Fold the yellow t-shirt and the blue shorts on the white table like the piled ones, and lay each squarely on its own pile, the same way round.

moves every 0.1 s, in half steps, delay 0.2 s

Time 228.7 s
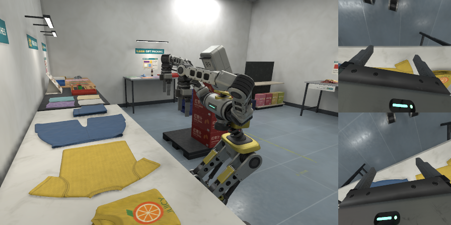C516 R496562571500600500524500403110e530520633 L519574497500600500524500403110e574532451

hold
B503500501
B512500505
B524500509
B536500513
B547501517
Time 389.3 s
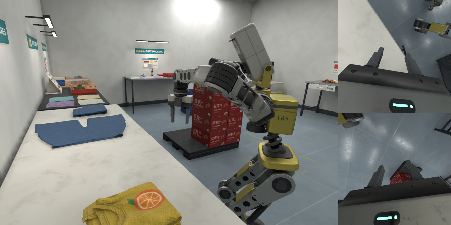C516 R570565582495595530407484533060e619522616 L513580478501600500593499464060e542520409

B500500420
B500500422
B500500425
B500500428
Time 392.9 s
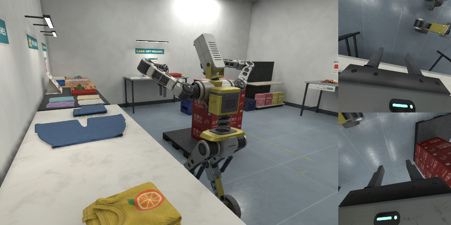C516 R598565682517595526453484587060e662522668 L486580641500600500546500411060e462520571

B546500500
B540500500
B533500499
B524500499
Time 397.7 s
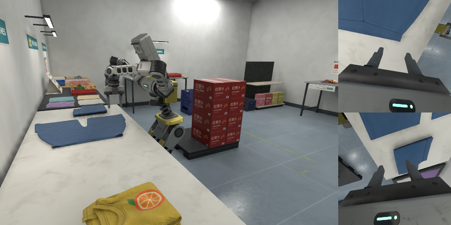C516 R379565655474595517412484454060e391522717 L418580543500600500590500545060e485520516

R501510497495500496494 L501510502500500500494
R503522496491500492500 L504518503
R504530495487500489494 L504526503500500500494
R506534494486500487500 L504528503
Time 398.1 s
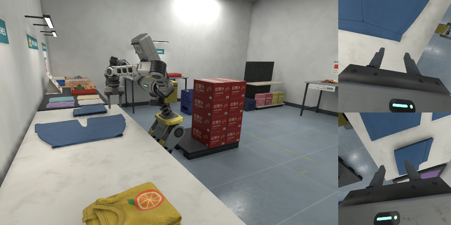C516 R380566654476596515412485455054e391523717 L418581543500600500590500545054e485520516

R508538493485498486494 L505532504500498500494
R510542494482498485500 L505534504e497528486
R511546496479500484500 L506538503
R513550495479500482500 L506540503
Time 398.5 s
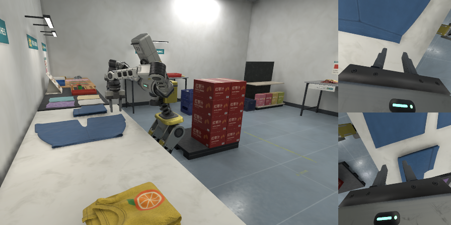C516 R381574653486599504411489455042e390529721 L419587544500600500589500545042e485522515

R513552495479500482500 L505540504
R514554497479498480500 L505542504
R517556497478498481497 L504544503500498500497
R518558499478500481500 L504542503
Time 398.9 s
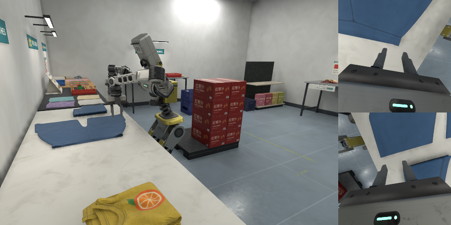C516 R383583652497599490410493457042e392538729 L420595545500600500589500545042e484527513

R518558499479500482497 L502540503e492528491
R518556499483500487500 L501540502
R522556502488500491500 L502540499
R523554503490500494500 L503538501
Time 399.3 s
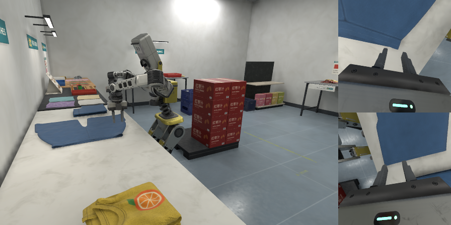C516 R388597652512595473410499457039e397549736 L421605545500600500589500546039e482532511

R524552505491500496500 L501536502
R524550505491500496500 L498534501
R524546505491500496500 L499530498500498500500e494524494
R521542504494500497500 L500526500e498528492
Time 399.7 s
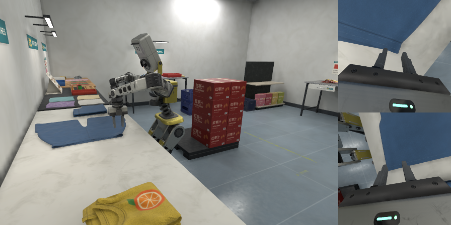C516 R392608652516593466410500457039e402554740 L421612545500600500589500546039e480535510

R518536504495500498500 L500522500
R515530506496500497500 L500518500
R509516504 L500510500
L500504500
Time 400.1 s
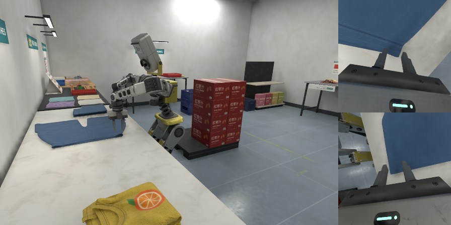C516 R397618653518590461410500457039e406557743 L421619545500600500588500547039e479540509

R500500500
hold
R500502500 L500500500
R500506500 L500504500
R500510500 L499510498
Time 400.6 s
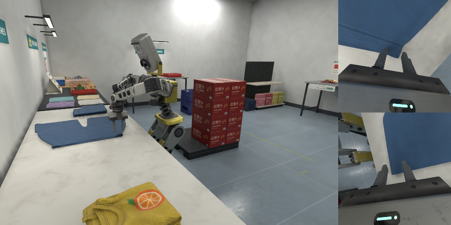C516 R398619654519590461410500457039e407558744 L421620545500600500588500547039e479541509

R497514499 L499516498
R497518499 L500520500
R497518499 L498522501
R499518498 L497520499
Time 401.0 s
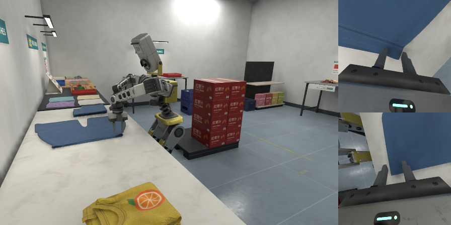C516 R397622654519590461410500457039e406558743 L421622545500600500588500547039e478541509

R499516498 L499518498
R497512499 L500514500
R498508501
hold
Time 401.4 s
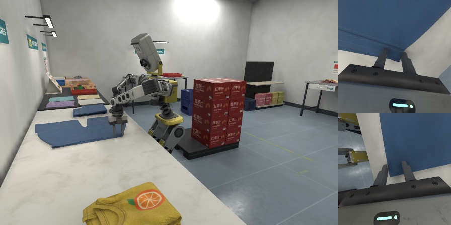C516 R397625653519590461410500457039e405558742 L421626545500600500588500547039e477543509

R500502500
hold
R500502500500500500497 L500504500502500499497
hold
R497502499499500498497 L499506498502500499497
hold
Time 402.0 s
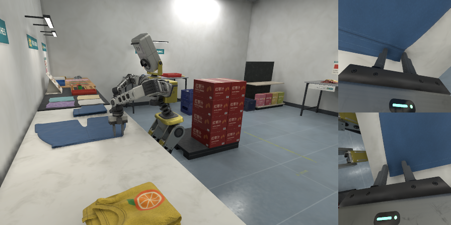C516 R397626653519590461410500456038e405558742 L421626545500600500588500547039e477544509

R497502499502500499497 L499504498499500498497
R496502497 L496504497
R496502497500500500497 L496504497500500500497
R496502497
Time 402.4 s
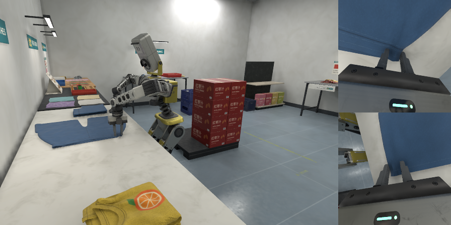C516 R396626653519590460410500456030e405558742 L420626545500600500588500547030e476544509

R497502499500500500497 L498504497502500499497
R495502498 L496504497
R497502499502500499497 L496504497499500498497
R497502499
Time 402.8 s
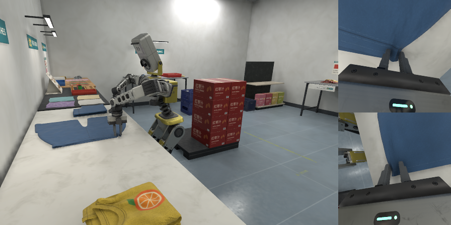C516 R396626653519590460410499456024e404558742 L420626545499600500588501547025e476544509

R497502499500500500497 L499504498500500500497
R496502497 L498504497
R496502497502500499497 L498504497500500500497
R495502498 L496504497
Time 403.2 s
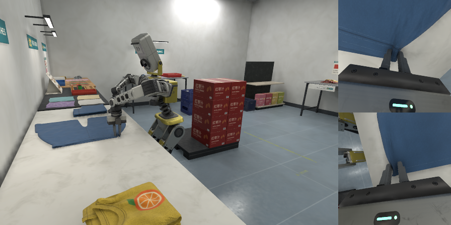C516 R395626652519590460410500456018e403558741 L419626544500600500588500547019e476544509

R495502498500502500497 L496504497499500498497
L496504497
R497502499500500500497 L496504497500500500497
R496504500
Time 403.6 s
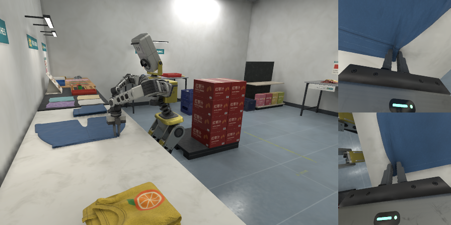C516 R394626652519590460410500456013e403557741 L418626544500600500588500547014e475544509

R495504498502500499497 L498504497500500500497
L498504497
R496504497 L496506497
hold
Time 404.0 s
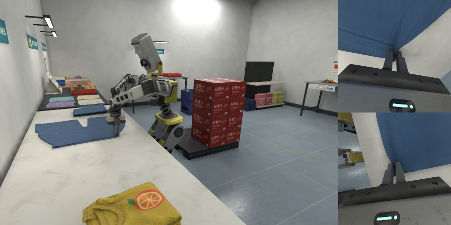C516 R394625652519590460410500456009e402557741 L418626544500600500589500547011e475544509

R497504499501500502497 L499506498500500500497
hold
hold
hold
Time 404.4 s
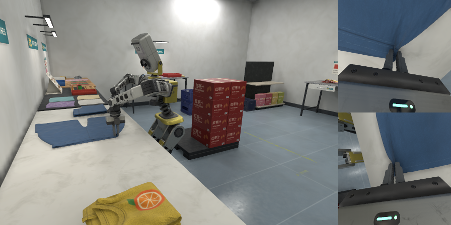C516 R394625651519590460410500456006e402557740 L417626544500600500589500546010e475544509

R498490501500500500497 L501496497499500498497
R498476501 L501488497
R500462500 L502480499
R503456501 L503474501
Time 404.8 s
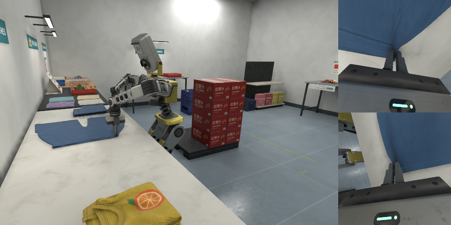C516 R393625652519590460410500456004e402557741 L417626543500600500589500546009e475543509

R501452502 L503470501500500500497
R500450500502500499504 L503468501e510482501
R500446500 L505466502e511478503
R501442502 L506464503
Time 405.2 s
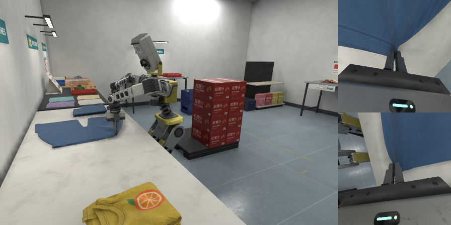C516 R393614652519590460410499456004e404557742 L418620544500600500589500546007e476542509

R501440502 L506462503
R500438500 L509460504
R500436500 L512460505
R503434501 L512460505
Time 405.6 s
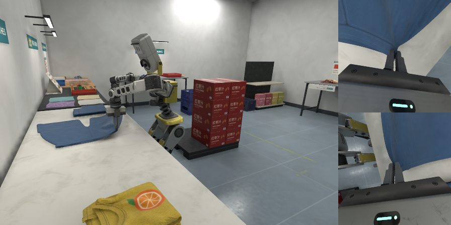C516 R394602652519590461410500456005e405556742 L419612544500600500589500546007e479538510

R501434502 L513462507
R500436500 L514462508
R500436500 L516460507
R501438502e493476492 L518462508
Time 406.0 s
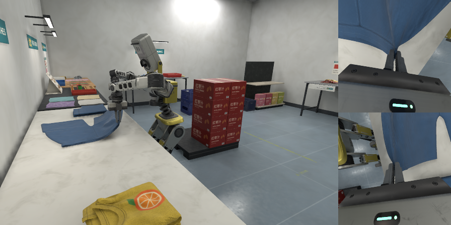C516 R394587652519590461410500456005e404553741 L422603546500600500589500546007e483535510

R501440502 L519462510
R500442500 L519464510
R500446500 L522468511
R500450500 L522470511
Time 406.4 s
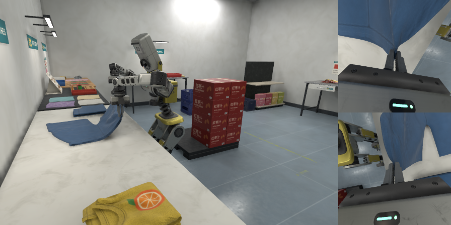C516 R394575652519590461410500456004e402549740 L425596547500600500589500546007e486533510

R503454501 L522472511
R501458502 L522472511
R500462500 L523474512
R500468500 L523478512
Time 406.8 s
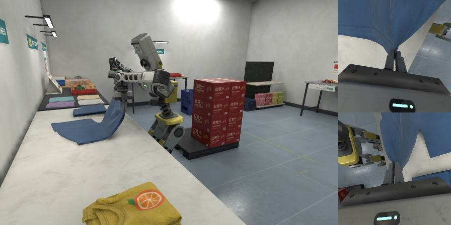C516 R394563652519590461410500456004e399545737 L430588550500600500589500546007e490531510

R500472500 L522482511e518490504
R501474502 L521484509
R501478502 L519484510
R500482500 L519486510
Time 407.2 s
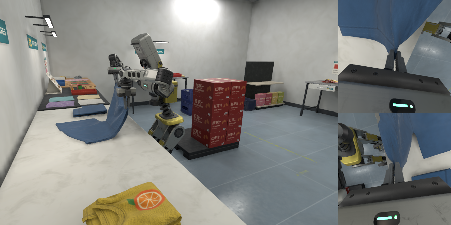C516 R394556652519590461410500456004e398542735 L435584552500600500589500546007e494530511

R500486500 L518490508
R500488500 L516492507500498500500
R500490500 L514492508
R501492502 L513494507
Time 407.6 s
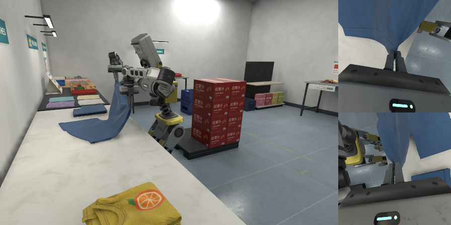C516 R394553652519590461410500456004e397540734 L439581554500600500589500546007e496530511

L508496502
L503498501
hold
hold
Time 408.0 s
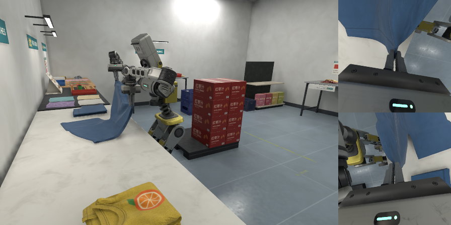C516 R395552652519590461410500456004e397540734 L441580555500600500588500547007e498530511

hold
hold
hold
hold
hold
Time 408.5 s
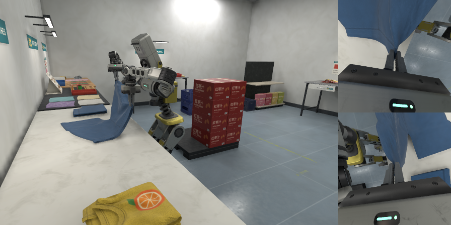C516 R394552652519590461410500456004e397540734 L441580555500600500588500547007e498530511

hold
R504496503 L505500502501500497500
R512494505501500497500 L509498504503500496500
R518494508e507496505 L515496506503500494500
R521494509503500496500e508494507 L517496506504500491500
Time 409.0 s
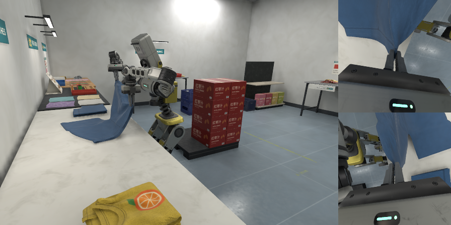C516 R395551652519590461410500456004e397540734 L442580556501600500588499547007e498530511

R521492509503500496500 L518498508506500490500
R522492511502500495500 L519498510506500490500
R525490511502500495500 L521496509506500490500
R525490511503500496500 L521496509506500490500
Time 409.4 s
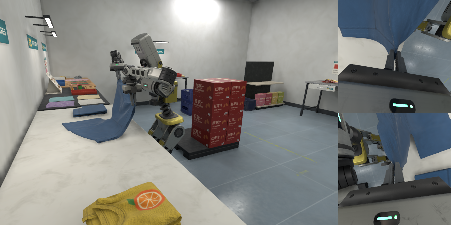C516 R399550654522590462410503456004e399539735 L445579557508600504588491547006e498529511

R524492510504500495500 L518498508506500490500
R521492509 L517498506504500491500
R517492506503500496500 L516498507502500492500
R515494506 L513498507503500494500
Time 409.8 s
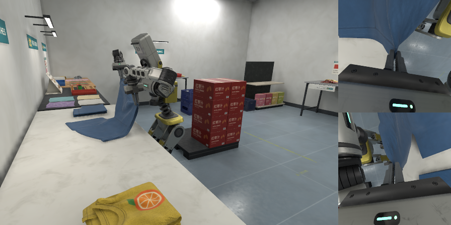C516 R405548656525590463410507456004e399539736 L450579559515599508587483546006e498530511

R508498502501500497500
hold
hold
hold
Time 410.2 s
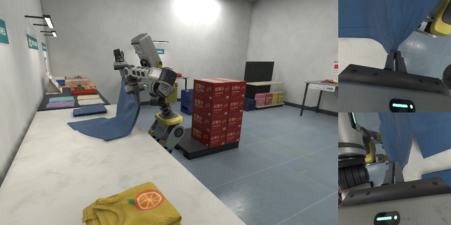C516 R407547657526590464410509457004e400539736 L452578560518598510586479546006e498530511

R501498502
hold
hold
hold
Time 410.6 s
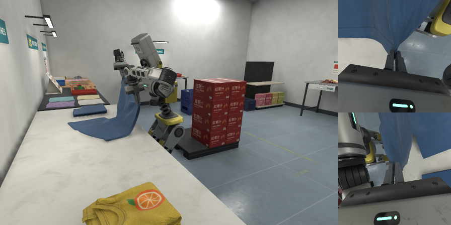C516 R407547657526589464410509457004e400539736 L452578560518598510586479546006e498530511

hold
hold
hold
hold
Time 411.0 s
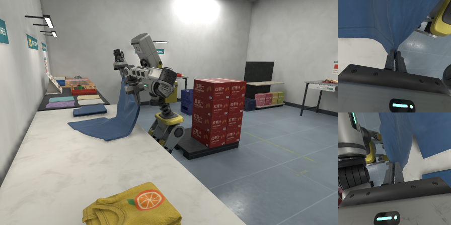C516 R407547657526589464410509457004e400539736 L451578560518598510586479546006e498530511

hold
hold
hold
hold
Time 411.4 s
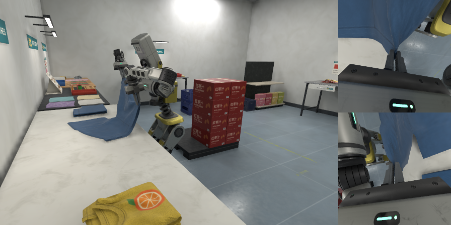C516 R407547657526589464410509457004e400539736 L451578560518598510586479546006e498530511

hold
B505500500
B518500500
B531500500
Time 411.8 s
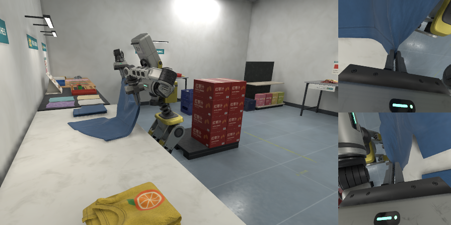C516 R407547657526589464410509457004e400539736 L451578560518598510586479546006e498530511

B537500500
R497500499 B531500500
B516500500
hold
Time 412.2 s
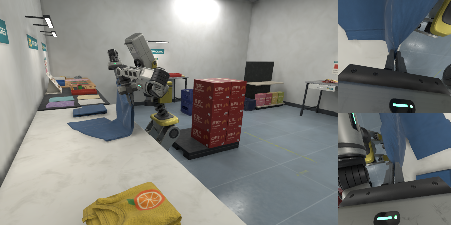C516 R396547651526589464410509457004e390539731 L440579554518598510586479546006e488530506

hold
hold
hold
hold
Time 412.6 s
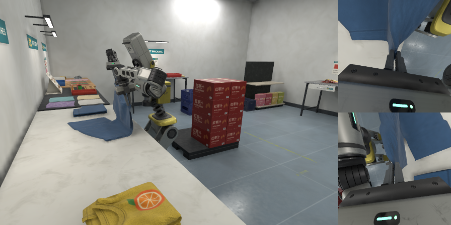C516 R394547650526589464410509457004e386539729 L438578554518598510586479546006e485530504

hold
R500500500 L500500500
hold
hold
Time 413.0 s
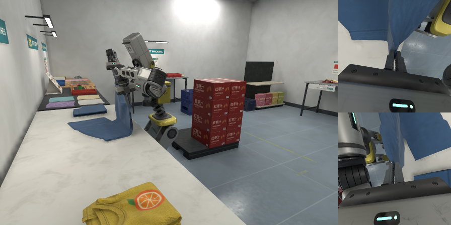C516 R394547650526589464410509457004e386539729 L438578554518598510586479546006e485530504

hold
hold
hold
hold
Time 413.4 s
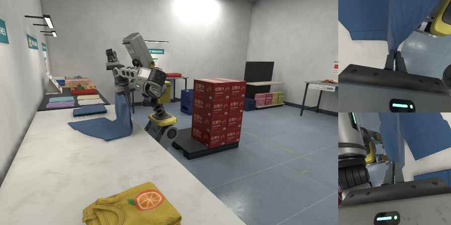C516 R394547650526589464410509457004e386539729 L438579554518598510586479546006e485530504

hold
hold
hold
hold
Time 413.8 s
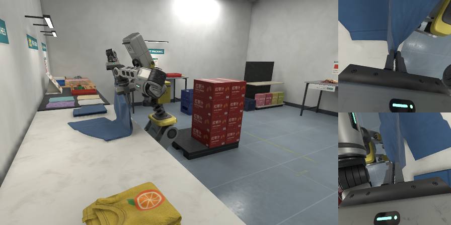C516 R394547650526589464410509457004e386539729 L438579554518598510586479546006e485530504

hold
hold
hold
hold
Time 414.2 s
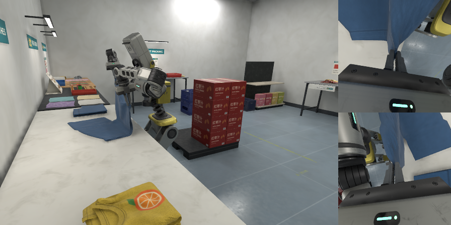C516 R394547650526589464410509457004e386539729 L438579554518598510586479546006e485530504

hold
hold
hold
hold
